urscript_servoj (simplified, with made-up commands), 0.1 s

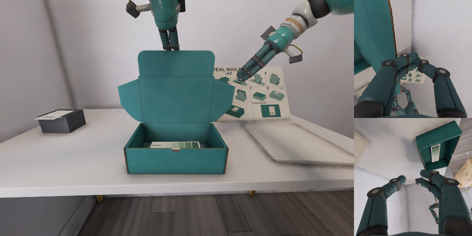R joints 89 45 -48 33 110 -86 -154, 667 -211 243, 14 64 -75, -95 30 8, 29, tips 0 -24 146, 12 23 147, -12 23 146. L joints 100 41 -68 93 42 -74 -104, 655 13 324, 83 -11 -54, 55 0 84, 0, tips 0 8 145, 12 3 144, -12 1 145. Torso joints 472. Base. Head 0 20. Camera 199 0 264, 94 0 -34, 0 -100 0
right: servoj([1.5596, 0.7881, -0.8389, 0.5832, 1.9178, -1.5059, -2.6941])
right: rq_move(196)
right: set_thumb([0.000, -0.024, 0.146])
right: set_index([0.012, 0.023, 0.147])
right: set_middle([-0.012, 0.023, 0.146])
left: servoj([1.7519, 0.7073, -1.1922, 1.6180, 0.7414, -1.2843, -1.8138])
left: rq_move(255)
left: set_thumb([0.000, 0.008, 0.145])
left: set_index([0.012, 0.003, 0.144])
left: set_middle([-0.012, 0.001, 0.145])
set_torso([0.472])
set_base([0.000, 0.000, 0.0000])
set_head([0.0005, 0.3507])

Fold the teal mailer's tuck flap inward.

right: servoj([1.5776, 0.7806, -0.8399, 0.5559, 1.9157, -1.5139, -2.7054])
right: set_middle([-0.012, 0.023, 0.147])
left: servoj([1.7097, 0.7190, -1.2245, 1.7067, 0.6226, -1.2934, -1.7241])
left: set_thumb([0.000, 0.005, 0.144])
left: set_index([0.012, -0.003, 0.146])
left: set_middle([-0.012, -0.002, 0.145])
set_torso([0.470])
set_base([0.000, 0.000, -0.0002])
set_head([-0.0014, 0.3515])
